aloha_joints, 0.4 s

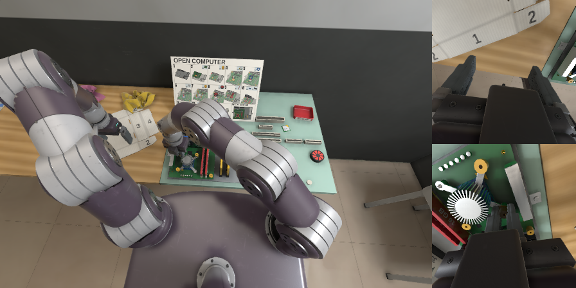R joints -50 56 21 65 -1 38 -117, 372 186 45, 0 -1 -100, 21 98 -1, 14. L joints 37 22 33 92 0 32 -38, 369 425 152, 1 0 -100, 0 -100 0, 94. Torso joints 807. Base. Camera 8 5 809, 48 2 -88, 5 -100 0
[0.654, 0.385, 0.568, 1.614, 0.003, 0.566, -0.656, 1.00, -0.881, 0.984, 0.362, 1.142, -0.012, 0.656, -2.043, 0.15, 0.807, 0.000, 0.000, 0.000]

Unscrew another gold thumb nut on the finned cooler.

[0.654, 0.386, 0.567, 1.613, 0.003, 0.567, -0.656, 1.00, -0.881, 0.988, 0.363, 1.137, -0.006, 0.661, -2.924, 0.00, 0.807, 0.000, 0.000, 0.000]
